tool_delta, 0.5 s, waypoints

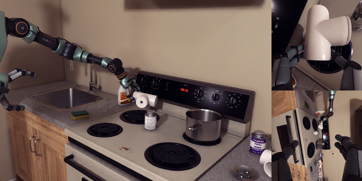R -374 243 859, 43 36 83, 30 -92 24, 100, tips 0 -59 145, 12 57 147, -12 58 147. L 11 457 1526, 55 83 8, -35 32 -88, 63, tips 0 42 145, 12 -39 146, -12 -38 146. Camera 584, 0 26 96, 100 -1 0

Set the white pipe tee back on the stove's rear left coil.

R501500500500500500501t500500500i500500500m500499500 L484485560501501500485t500465490i500530493m500529493
